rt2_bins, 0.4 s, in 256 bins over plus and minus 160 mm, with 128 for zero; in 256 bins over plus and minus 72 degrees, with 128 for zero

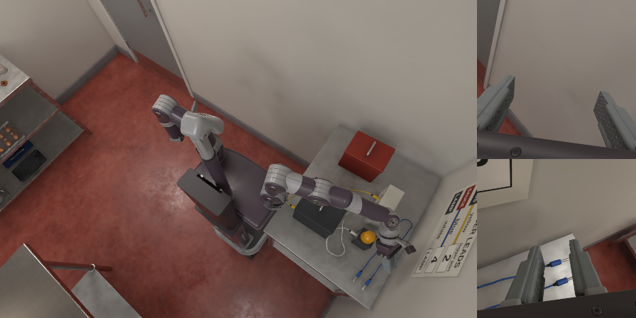R 81 -729 201, -51 -55 -66, -86 30 41, 31. L 204 488 179, 83 50 -25, 56 -78 28, 94. Base. Camera -250 -379 1451, 26 31 -91, 60 -79 -10

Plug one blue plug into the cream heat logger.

0 101 144 100 125 98 62 170 128 128 128 128 128 128 0 128 128 128
